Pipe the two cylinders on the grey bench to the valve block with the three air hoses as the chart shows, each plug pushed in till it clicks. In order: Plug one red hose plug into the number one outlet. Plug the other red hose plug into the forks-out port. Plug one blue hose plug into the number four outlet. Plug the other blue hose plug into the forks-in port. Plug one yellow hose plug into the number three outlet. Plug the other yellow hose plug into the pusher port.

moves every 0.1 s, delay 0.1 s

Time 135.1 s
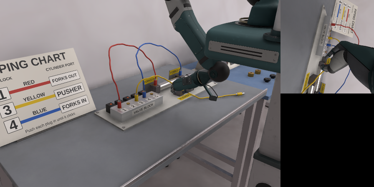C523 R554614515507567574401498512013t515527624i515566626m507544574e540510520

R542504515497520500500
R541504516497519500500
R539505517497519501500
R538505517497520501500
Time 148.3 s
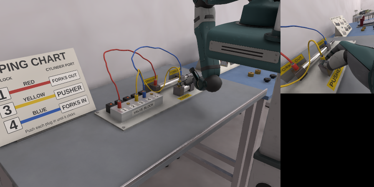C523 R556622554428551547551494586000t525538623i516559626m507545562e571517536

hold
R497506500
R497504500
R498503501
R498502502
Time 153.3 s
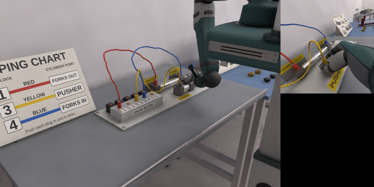C523 R555620555430558542550497587013t515527625i515567625m506543574e571511537

R500496501496499497500
R500496501496499496500
R499496501496498496500
R499497501497499497500
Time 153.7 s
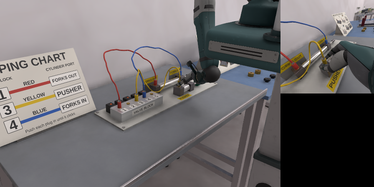C523 R556619556432563538548499588013t515527625i515567625m506543574e571505537

R499498500498499498500
R500499500
hold
hold
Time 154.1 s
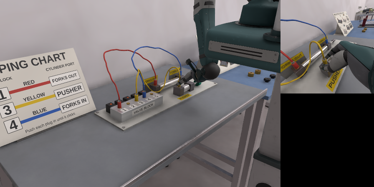C523 R555619556433564537547500588013t515527625i515567625m506543574e571504537

hold
Rt500505500i500495500
hold
Rt500505500i500495500
Rt500505500i500495500
Rt500505500i501495500
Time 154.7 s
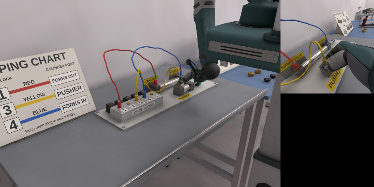C523 R555619556433564537547499588006t515532625i516562626m506543574e571504537

Rt500500499i501495500
Rt500508497i501492497
Rt502523491i503478490m500500497
Rt504536483i506467482
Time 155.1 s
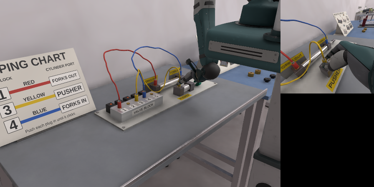C523 R555619556433564537547499588004t515532624i516559626m506543574e571504537

Rt505538480i507466480m500500497
Rt505538481m500500497
Rt505537481i507466480m500500497
Rt504531486i506471485m500500497
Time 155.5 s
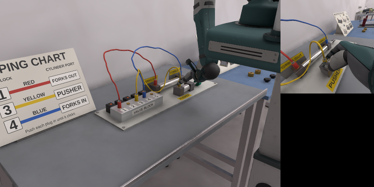C523 R555619556433564537547500588002t515535624i516558625m506544570e571504537

Rt503524491i504477490m500500497
Rt502517494i503484494m500500497
Rm500500497
Rm500500497
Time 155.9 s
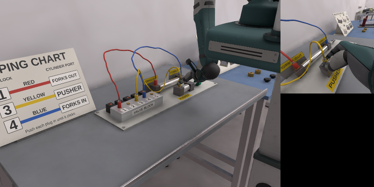C523 R555619556433564537547500588003t516534624i517559625m506544566e571504537

hold
Rm500501498
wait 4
R500500500
R499502500
R499503499
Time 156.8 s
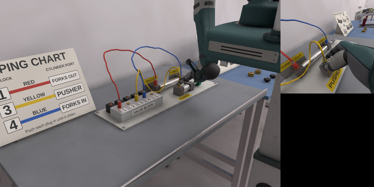C523 R555619556433564537547500588003t516534624i517559625m506545563e571504537

R500504499t502520493i502481492m500500499
R500506499t502523491i502478490
R500507498t502527489i503474488
R499508498t502530487i503471485
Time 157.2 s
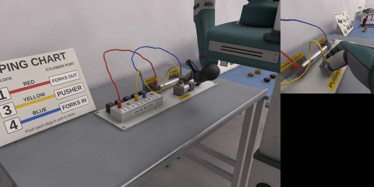C523 R555620555433564537547499588002t519534624i523558625m506545563e570505537

R499507499t501534484i498468482
R500509498t503536481i504465479
R500507498
Rt502535482i507465480
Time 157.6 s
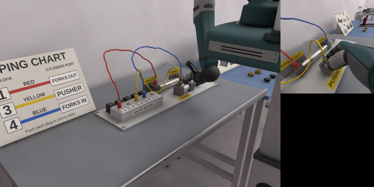C523 R555621555432564537547499588001t519535624i516559625m506545562e570507537

hold
hold
R500502498
R500501499
